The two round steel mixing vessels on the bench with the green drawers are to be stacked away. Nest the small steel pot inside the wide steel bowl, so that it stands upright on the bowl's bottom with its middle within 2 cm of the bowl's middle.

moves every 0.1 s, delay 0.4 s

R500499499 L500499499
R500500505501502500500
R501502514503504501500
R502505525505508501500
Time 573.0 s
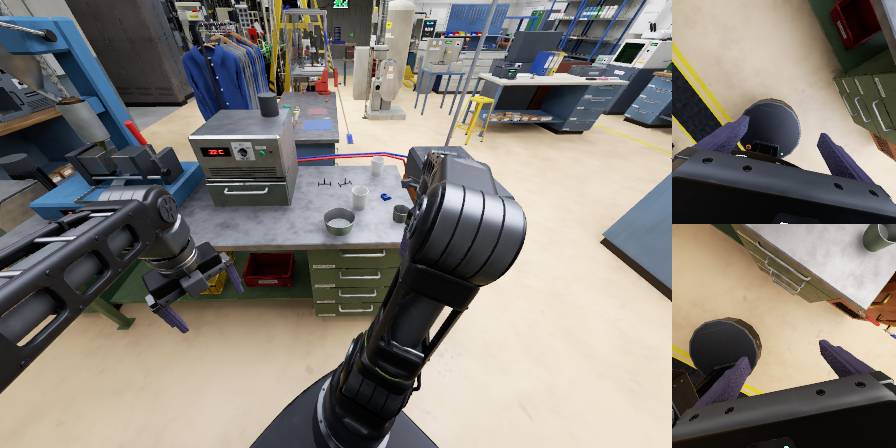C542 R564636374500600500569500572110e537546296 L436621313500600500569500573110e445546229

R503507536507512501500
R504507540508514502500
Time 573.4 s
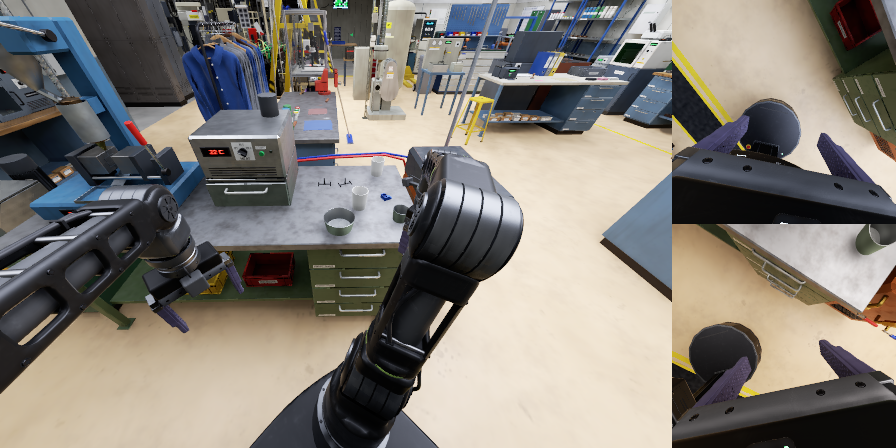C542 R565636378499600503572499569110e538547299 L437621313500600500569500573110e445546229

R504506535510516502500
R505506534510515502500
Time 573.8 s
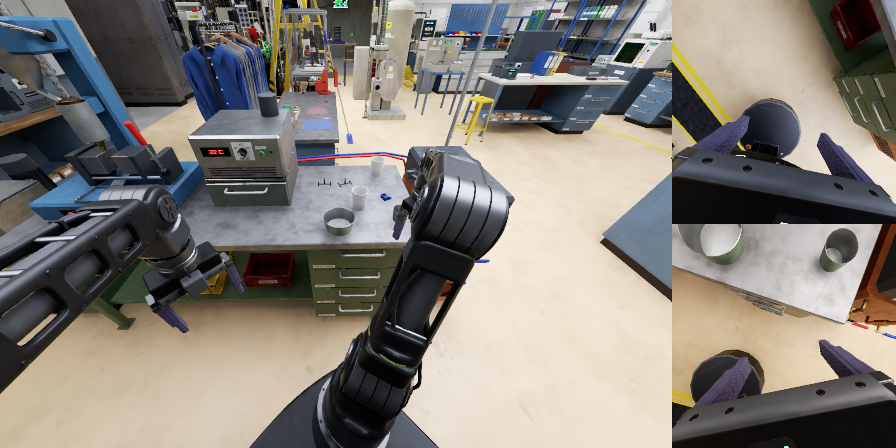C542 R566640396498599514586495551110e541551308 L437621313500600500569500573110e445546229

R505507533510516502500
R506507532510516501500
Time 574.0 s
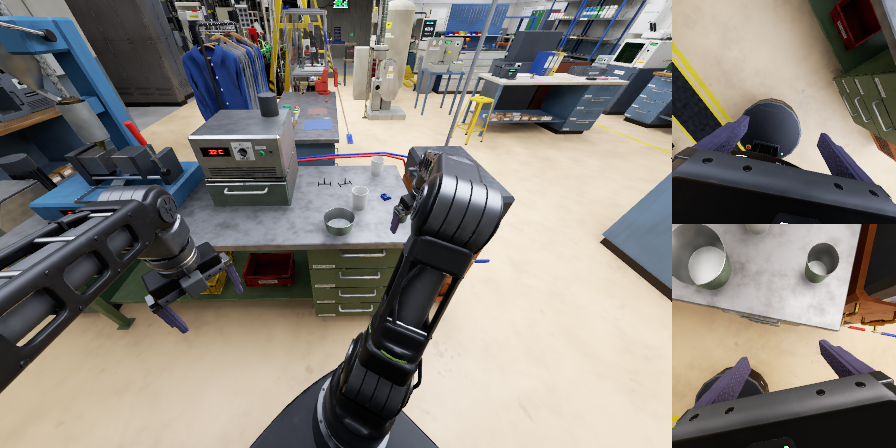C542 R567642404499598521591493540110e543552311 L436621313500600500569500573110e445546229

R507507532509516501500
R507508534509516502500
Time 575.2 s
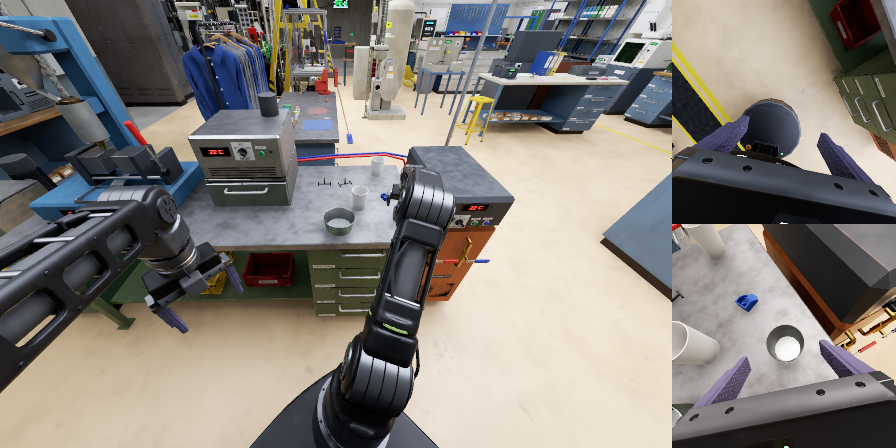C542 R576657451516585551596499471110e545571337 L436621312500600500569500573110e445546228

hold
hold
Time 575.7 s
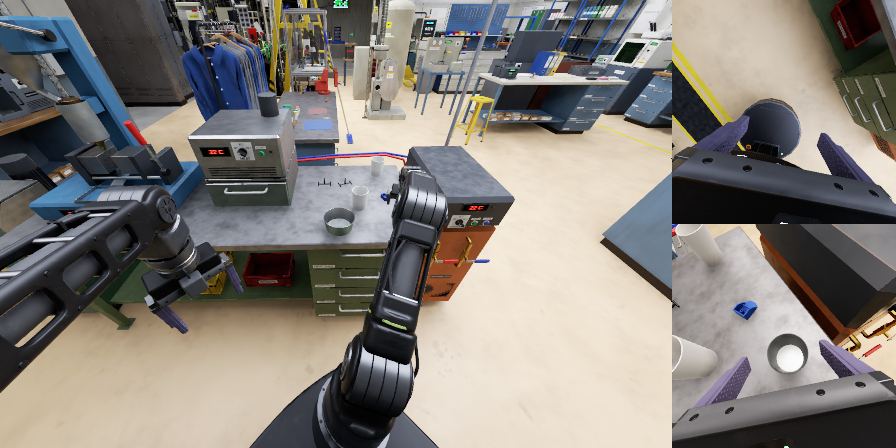C542 R577659455517584552595500469110e545576342 L436621312500600500569500573110e445546228

hold
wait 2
R501506500500500500492
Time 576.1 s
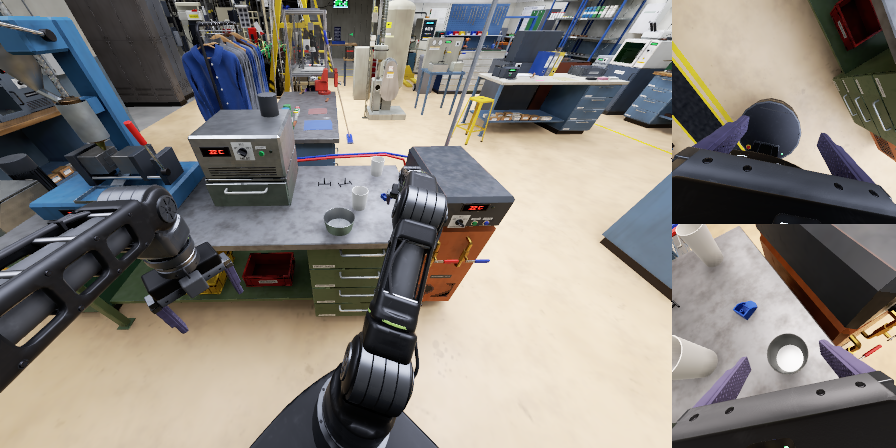C542 R577659455517584552595500469110e545576341 L436621312500600500569500573110e445546228

R502513501
R503520503
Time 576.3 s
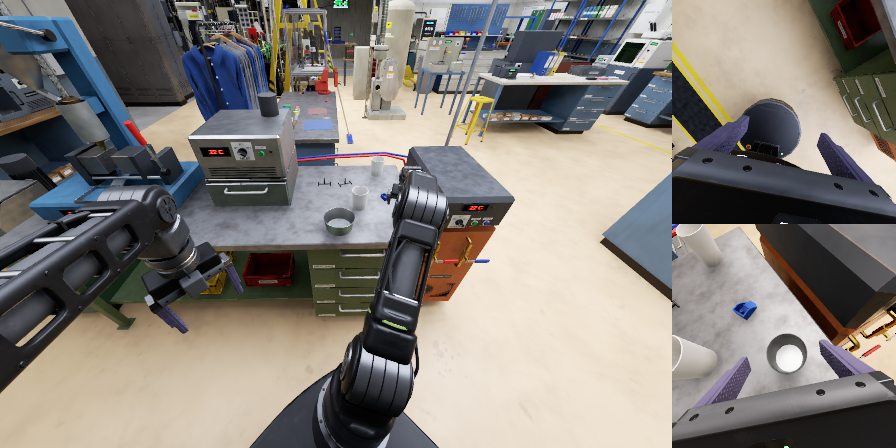C542 R578658455517584552595500469110e545576341 L436621312500600500569500573110e445546228

R503522505
R503521506
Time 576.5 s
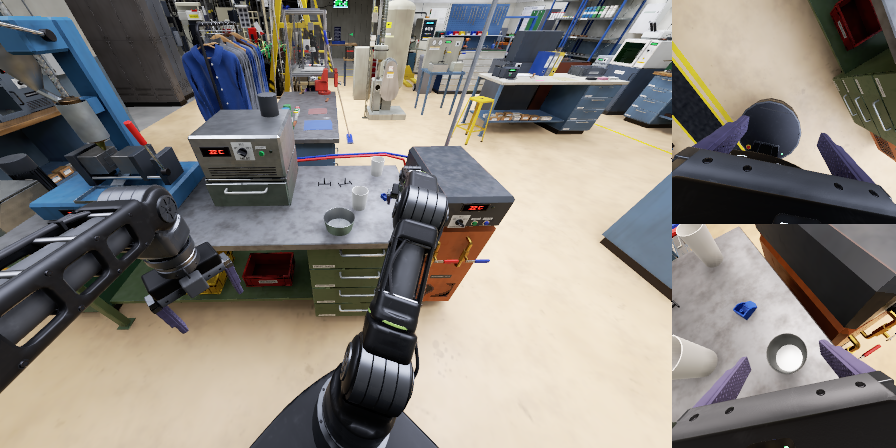C542 R578658455517584552595500469110e545576341 L436621312500600500569500573110e445546228

R503516506501500500460
R502510504500500500460
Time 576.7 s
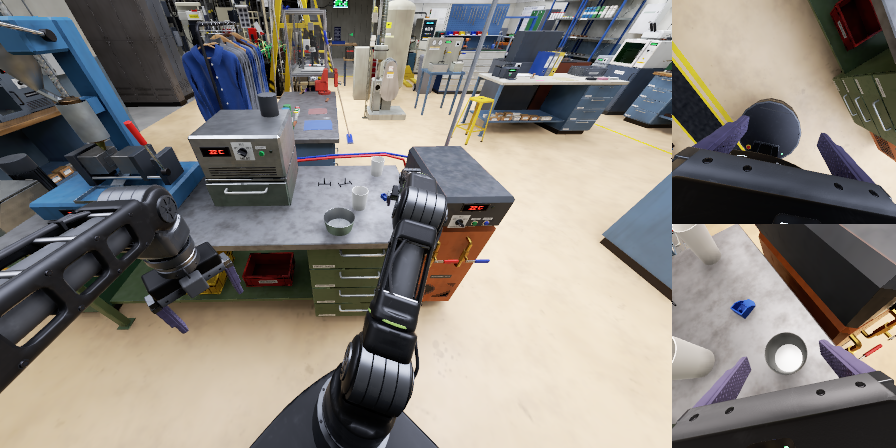C542 R578662455517584552595500469110e545578342 L436621312500600500569500573110e445546228

R502505503500500500460
R501502501501500500460
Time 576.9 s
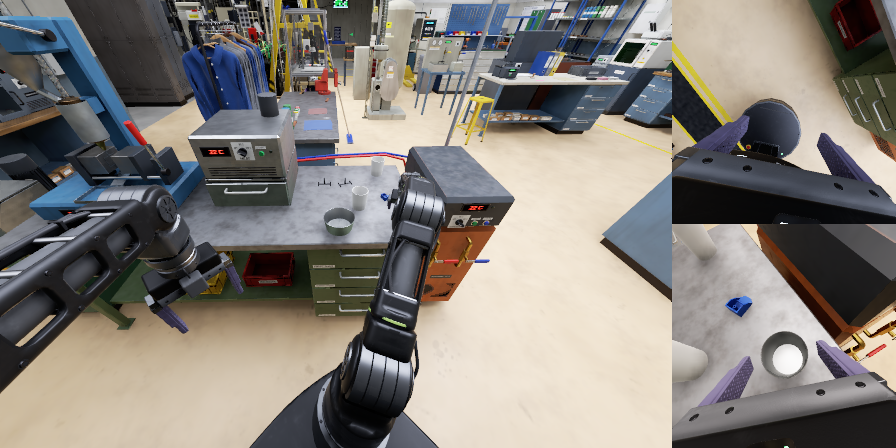C542 R579667457517584551595500469102e546581344 L436621312500600500569500573110e445546228

R500500499501500500460
R500500498500500500490
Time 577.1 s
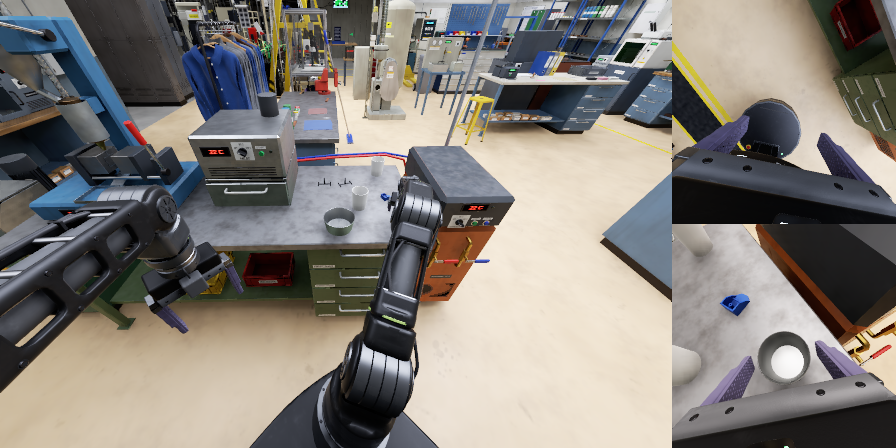C542 R579671458517584552595500469093e546584346 L436621312500600500569500573110e445546228

R500500498500500500490
R500500498500500500490
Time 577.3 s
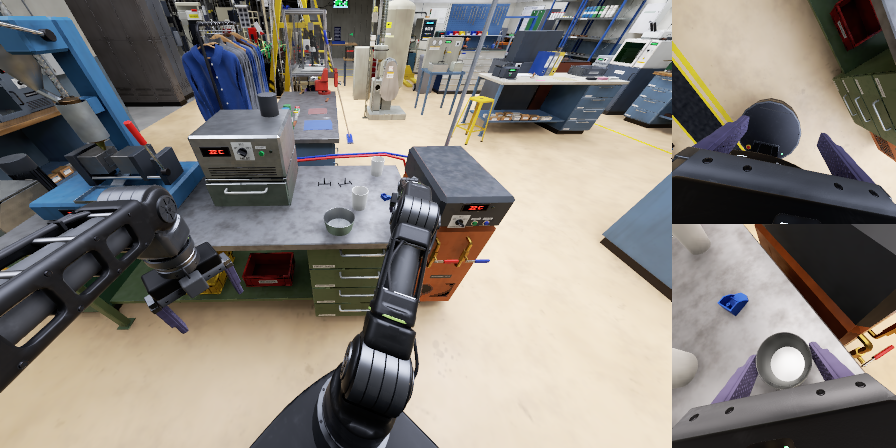C542 R580673459517584551595500469075e546587347 L436621312500600500569500573110e445546228

hold
hold
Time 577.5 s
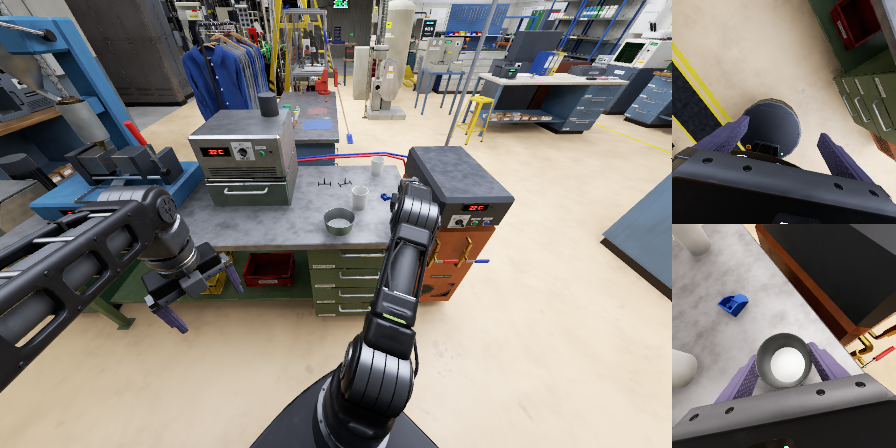C542 R580673460517584552595500469075e547586347 L436621312500600500569500573110e445546228

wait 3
R498491498
R496481497
R487468496500498500500
R476462493500496500500 L500499498
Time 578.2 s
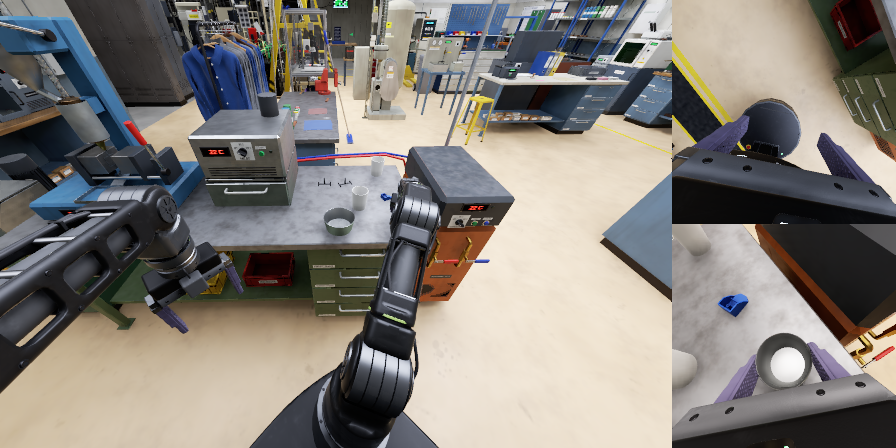C542 R580673460517584552595500469075e547586347 L436621312500600500569500573110e445546228

R465465490500494500500e494474484
R458472487500492500500
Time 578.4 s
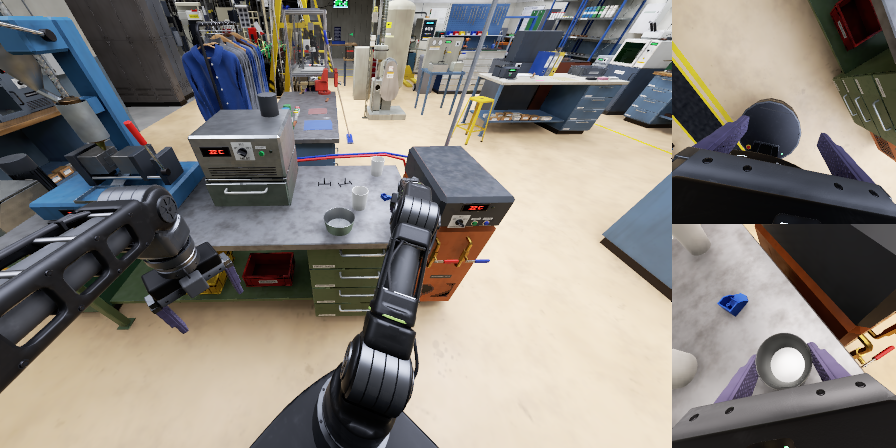C542 R580672459517584552595500469075e546586347 L436621312500600500569500573110e445546228

R454479487500491500500
R451484487499491500500
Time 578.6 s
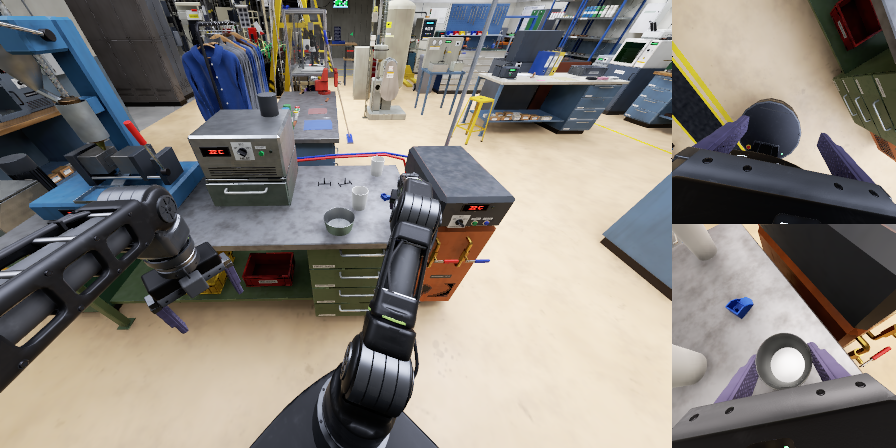C542 R577666459516584552595500470075e545582345 L436621312500600500569500573110e445546228

R450488486499491500500
R450491485500490501500
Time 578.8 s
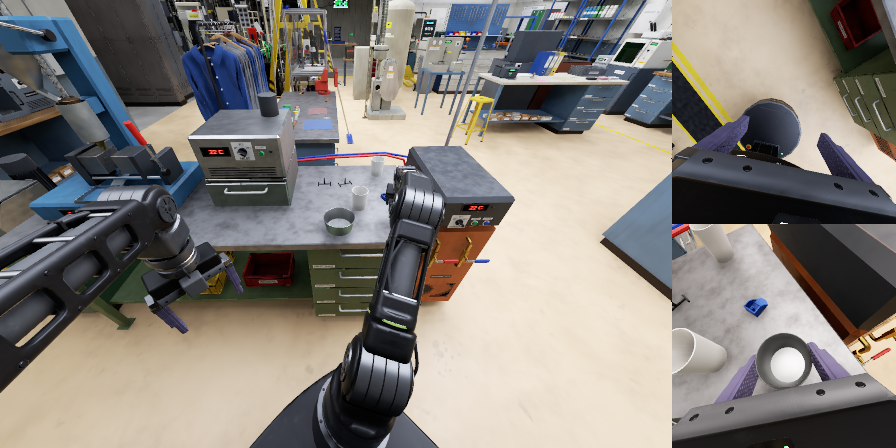C542 R570658457514584553597500474075e544575341 L436621312500600500569500573110e445546228

R449494485500490501500
R449496485500491500500
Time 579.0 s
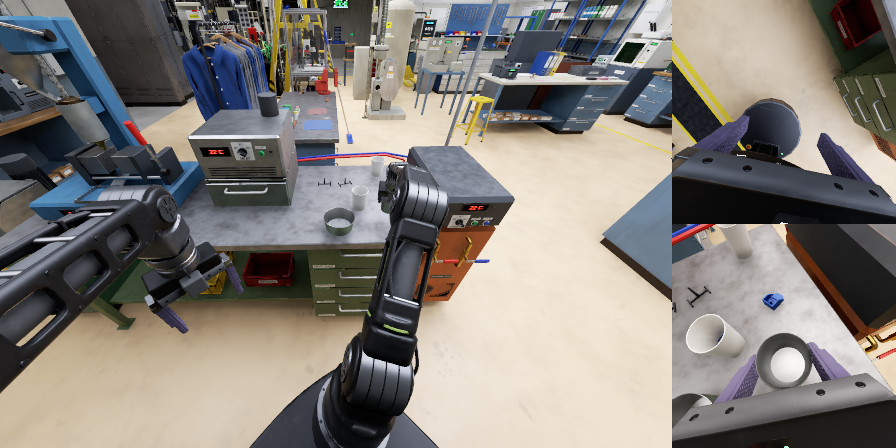C542 R559653454511583554598500481075e542570337 L436621312500600500569500573110e445546228

R450499486500492500500
R450501486500492500500
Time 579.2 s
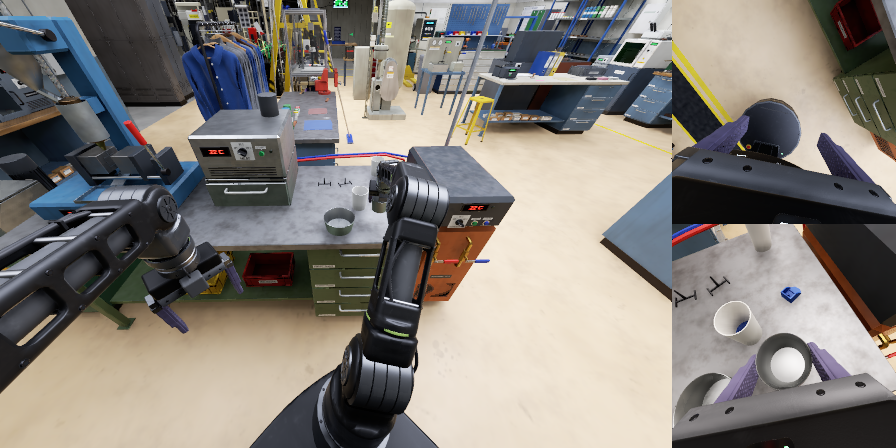C542 R548651451507584554599499488075e539566334 L436621312500600500569500573110e445546228

R455502487500493500500
R462504488500495501500
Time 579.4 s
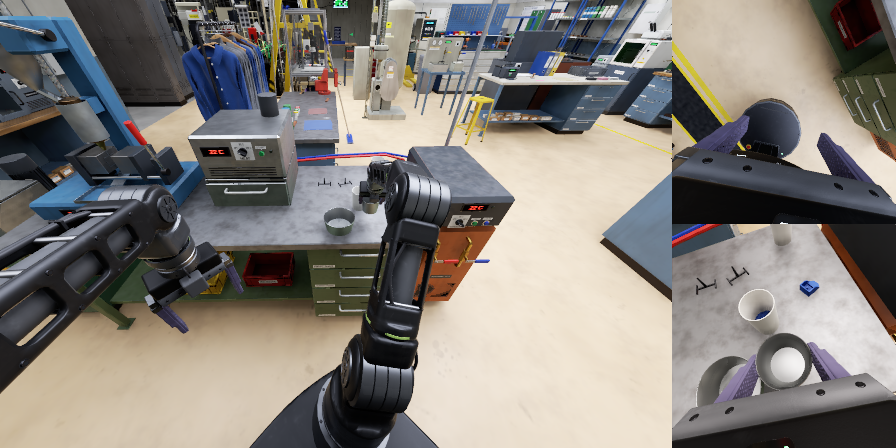C542 R537650448502584555600500496075e538563331 L436621312500600500569500573110e445546228

R473504491
R484503494
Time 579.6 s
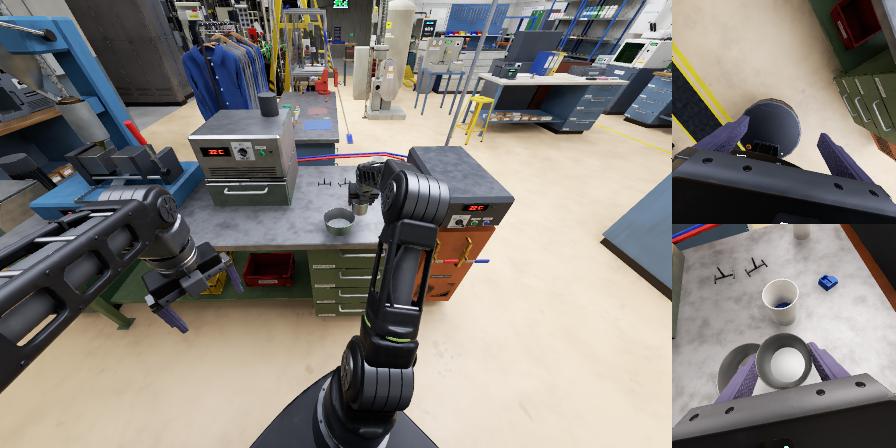C542 R526650445499584555600500502075e536561330 L436621313500600500569500573110e445546229

R492501496
hold
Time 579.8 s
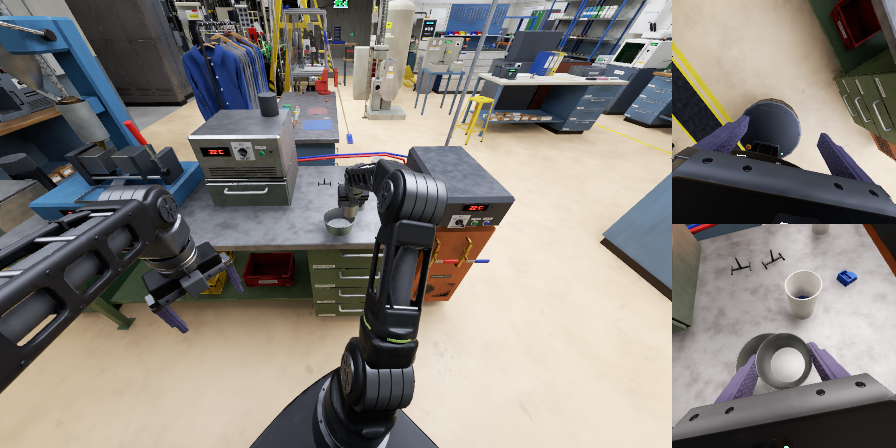C542 R515650442496584555600499507075e534560329 L437621313500600500569500573110e445546228

hold
hold
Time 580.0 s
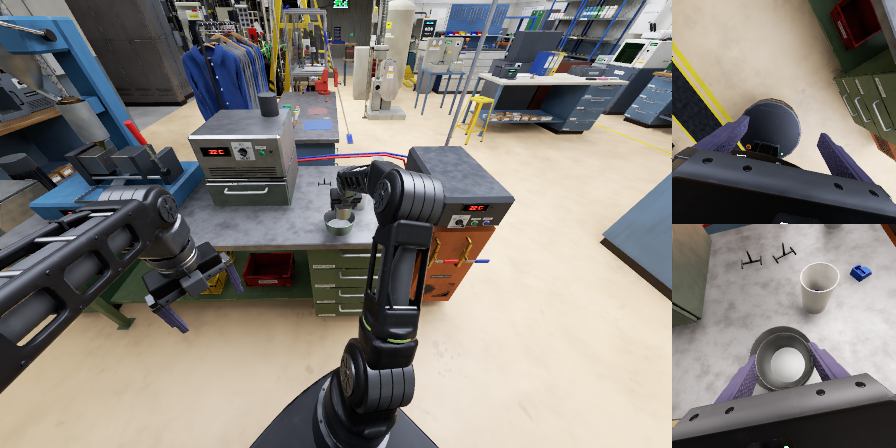C542 R509652441495584555600500509075e532560329 L437621313500600500569500573110e446546228

R500504504
R500511509
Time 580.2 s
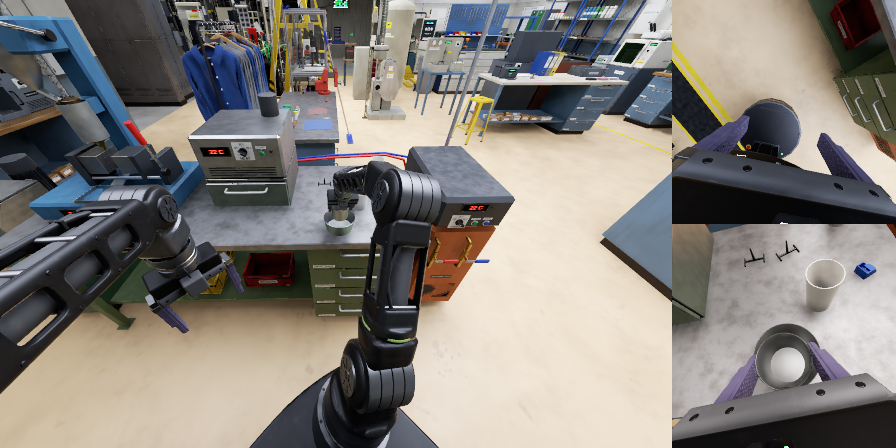C542 R507652440495584554600500509075e532560329 L437621313500600500569500573110e446546228

R499520511
R499526509
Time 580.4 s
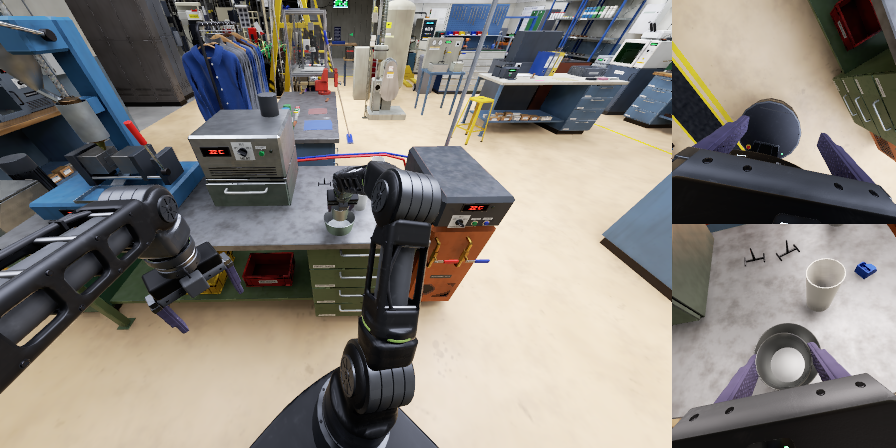C542 R507652440495584554600500509075e532560329 L437621312500600500569500573110e445546228

R500525505
R500522501
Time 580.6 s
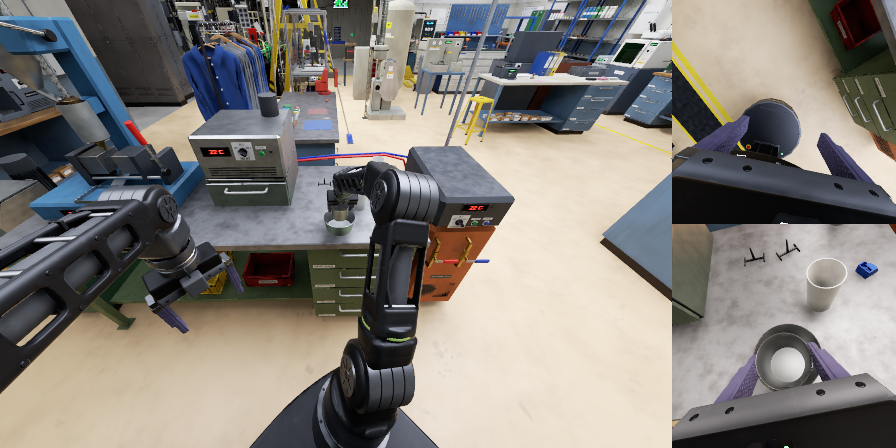C542 R507654442494584554600500509075e531560330 L437621313500600500569500573110e445546229

R500518499
R500514499
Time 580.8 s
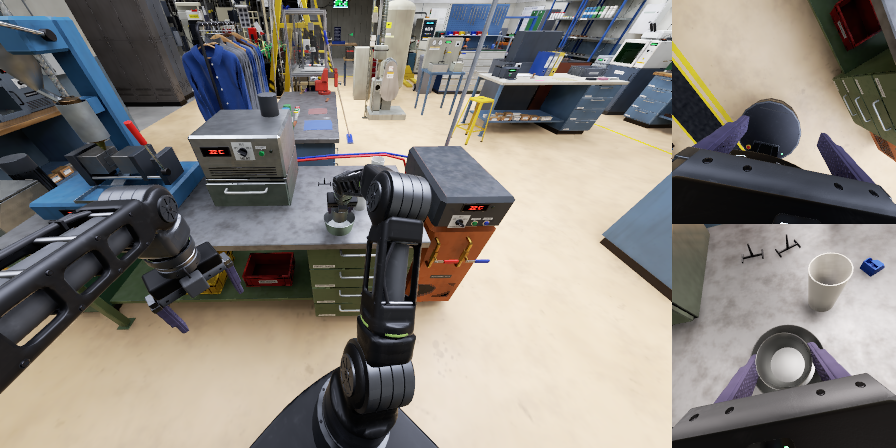C542 R507660444495584554600500509075e530563333 L437621313500600500569500573110e445546228

R500510499
R500506499
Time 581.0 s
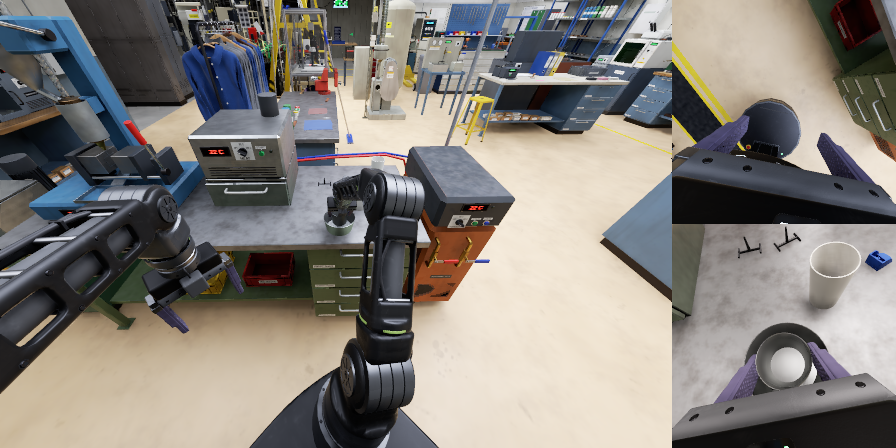C542 R507665445494584554600500509075e529566336 L437621312500600500569500573110e445546228

hold
hold
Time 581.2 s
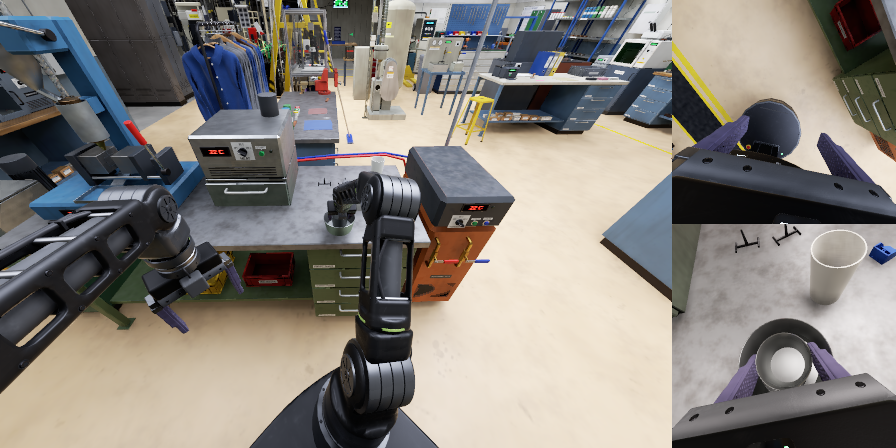C542 R507669445495584554600500509075e528567338 L437621312500600500569500573110e445546228

R500500498500500500510
R500500498500500500509
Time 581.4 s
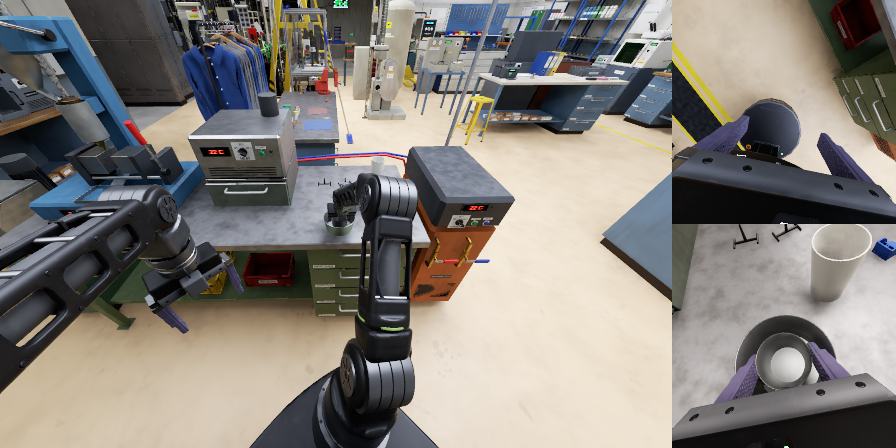C542 R507672446494584554600500509075e528568339 L437621312500600500569500573110e445546228

hold
hold
R500497499
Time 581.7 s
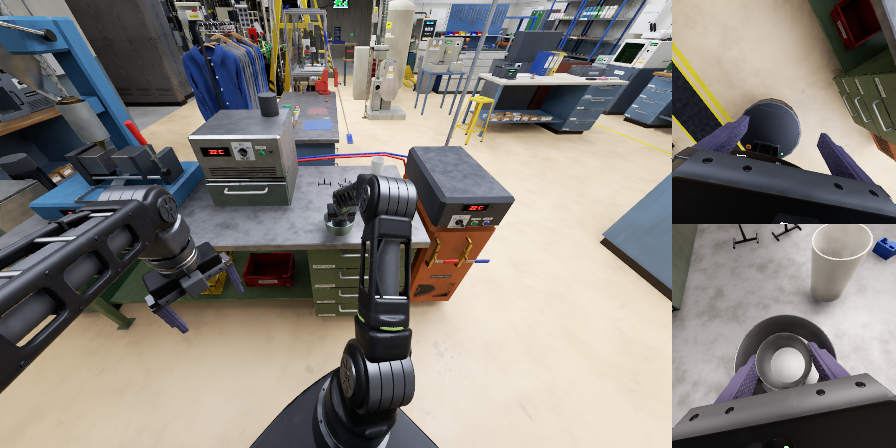C542 R507672446495584555600500510075e528569339 L437621312500600500569500573110e445546228

R500490498
R500481497500500500526
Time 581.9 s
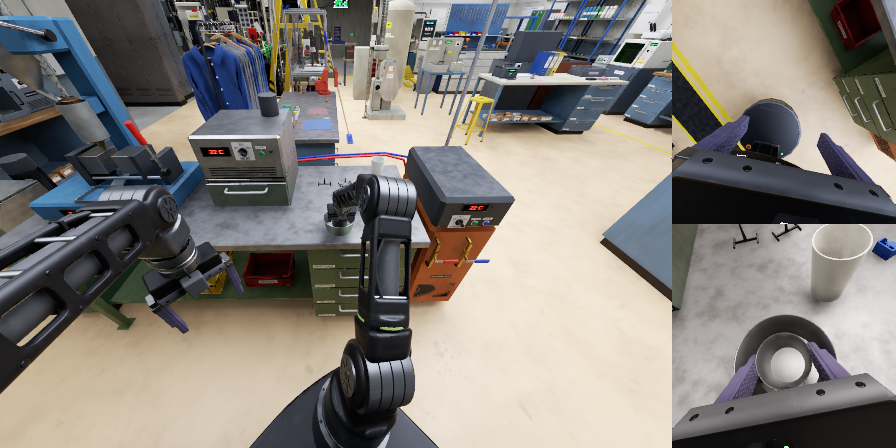C542 R507672445495584555600500510079e527569339 L437621313500600500569500573110e445546228

R500470492
R502461485
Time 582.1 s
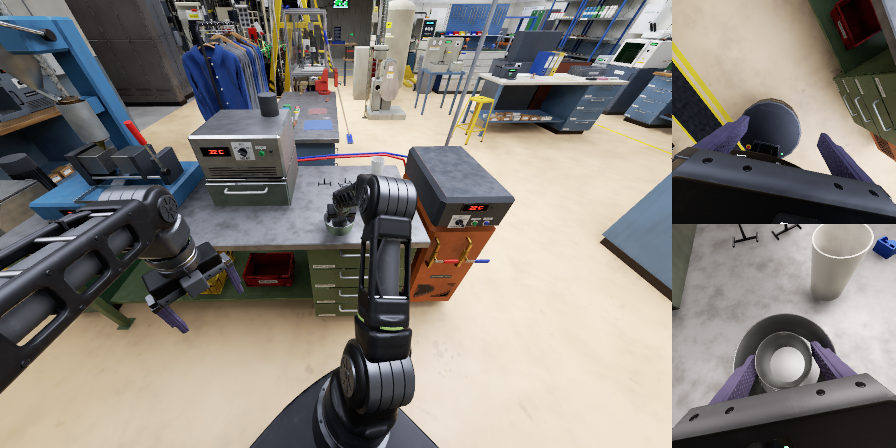C542 R507672445495584554600500510084e527569339 L437621312500600500569500573110e446546228

R502460476
R502463470
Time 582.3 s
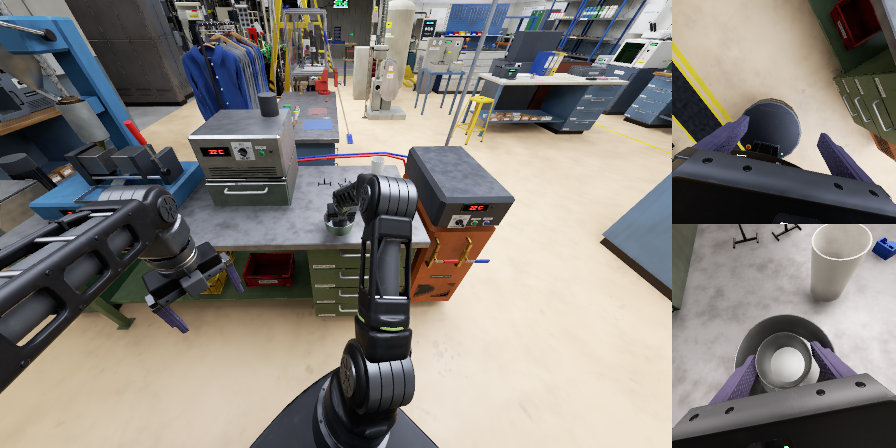C542 R507671445495584555600500510084e528568339 L437621312500600500569500573110e445546228

R502470468
R503478470
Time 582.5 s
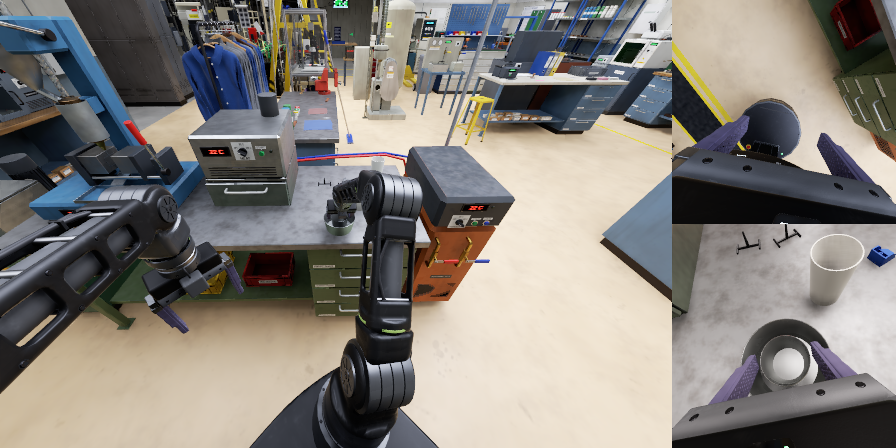C542 R507665444495584554600500510084e529565336 L437621312500600500569500573110e445546228

R502486477
R501491485
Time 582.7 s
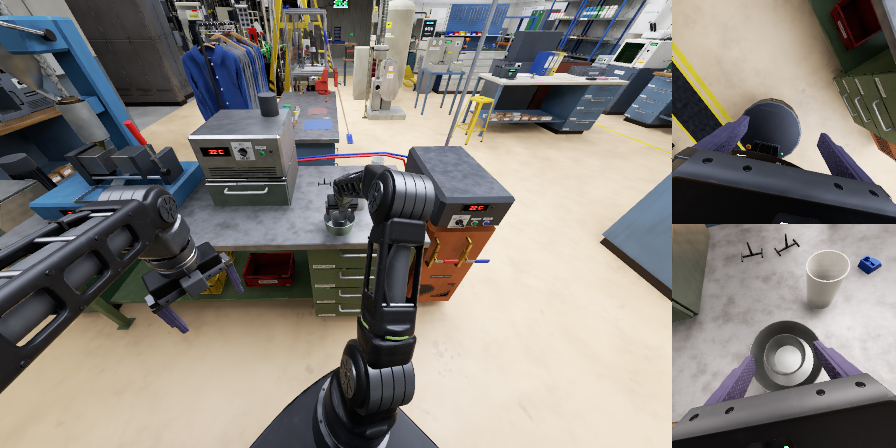C542 R507656439495584555600500510097e531560329 L437621312500600500569500573110e445546228

R500495492
hold
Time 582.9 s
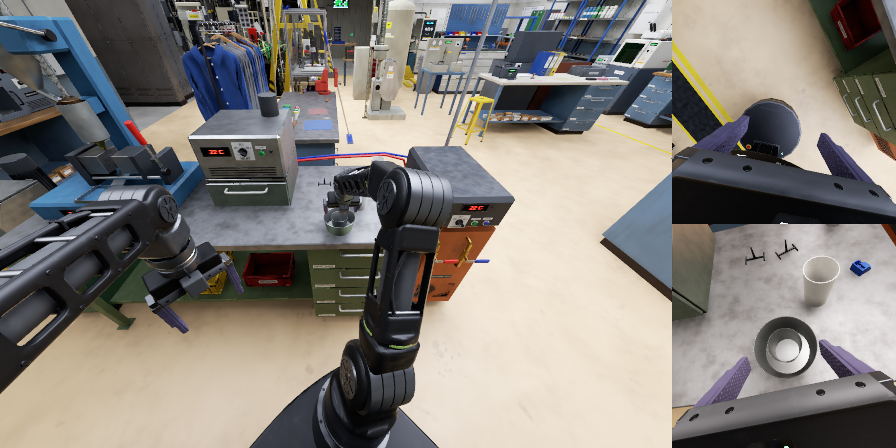C542 R508649433495583555600500510110e534555322 L437621313500600500569500573110e445546229

hold
hold
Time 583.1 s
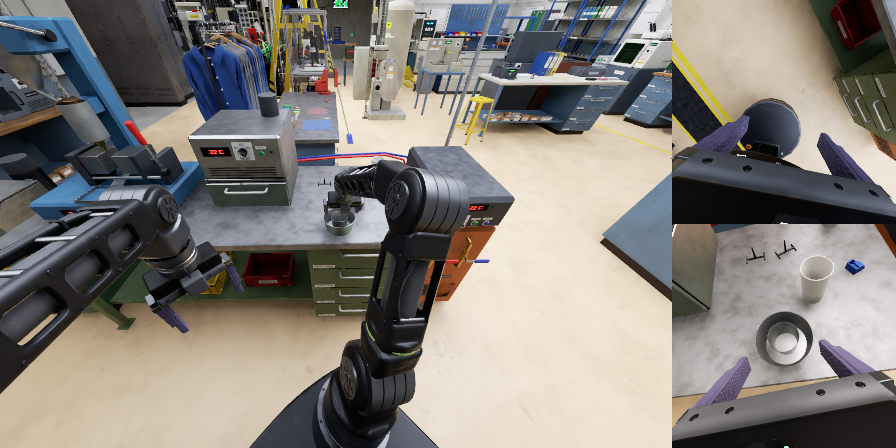C542 R508646428495583555600500510110e535553317 L437621313500600500569500573110e445546229

R500499498
hold
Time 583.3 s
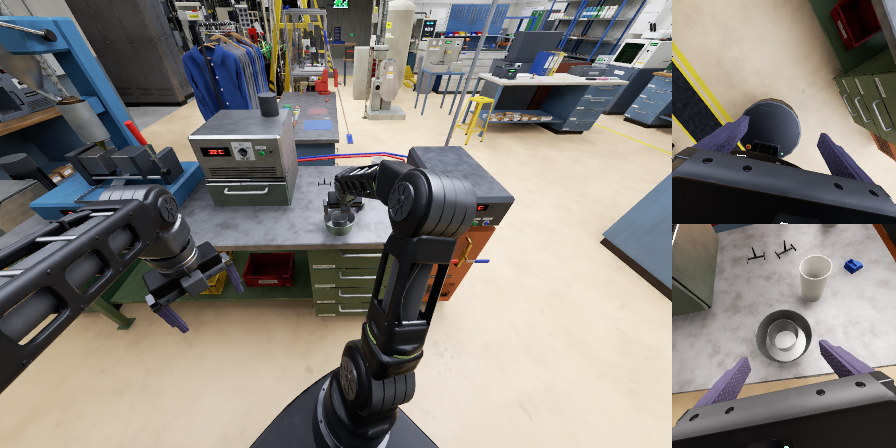C542 R508645426495584555600500510110e536552315 L437621313500600500569500573110e446546229

hold
hold
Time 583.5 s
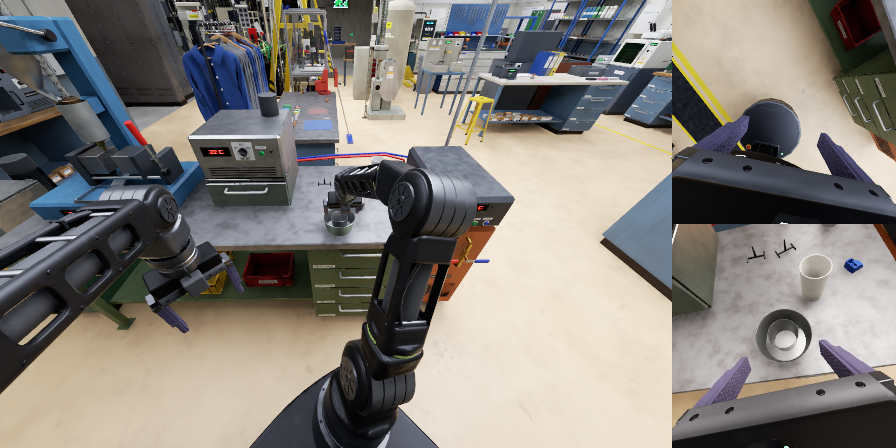C542 R508645426495584554600500510110e536552315 L437621313500600500569500573110e445546229

hold
hold
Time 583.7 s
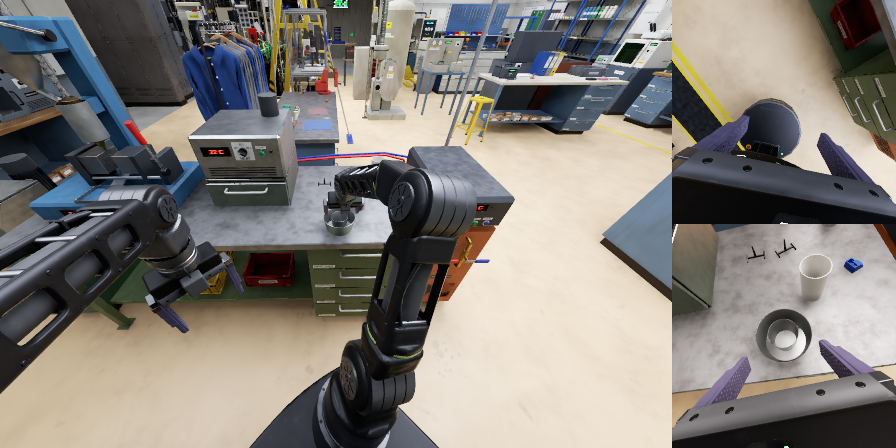C542 R508645426495584554600500510110e536552315 L437621313500600500569500573110e445546229

hold
hold
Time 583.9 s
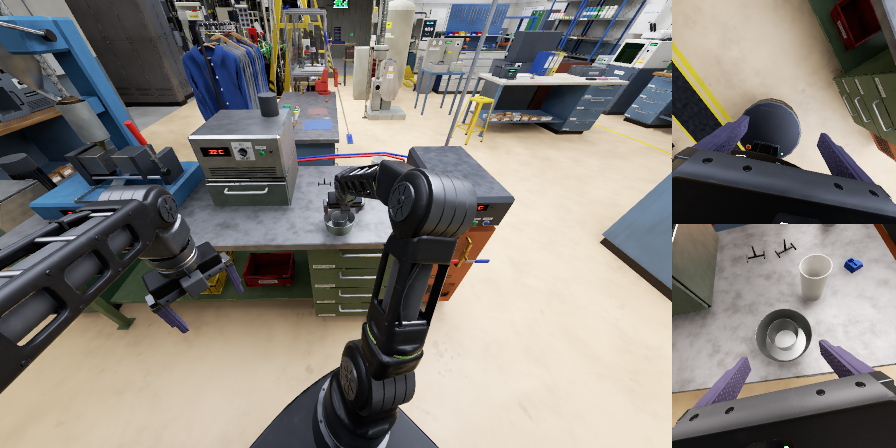C542 R508645426495584554600500510110e536552315 L437621313500600500569500573110e445546229

hold
hold
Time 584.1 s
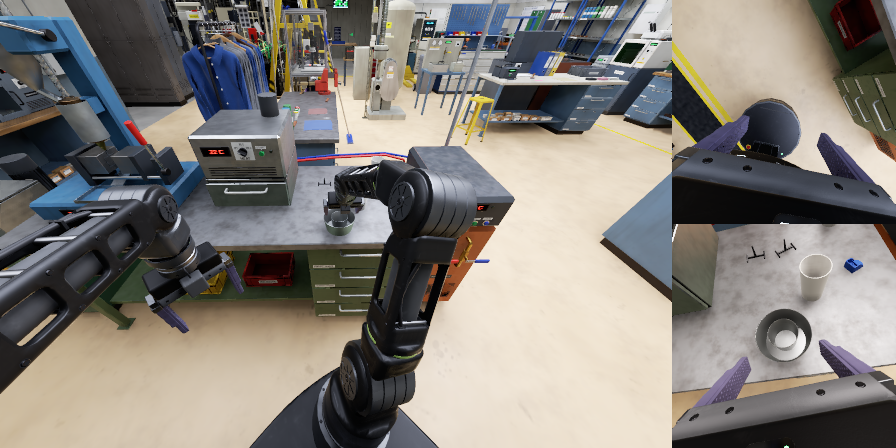C542 R508645426495584554600500510110e536552315 L437621313500600500569500573110e445546229

done
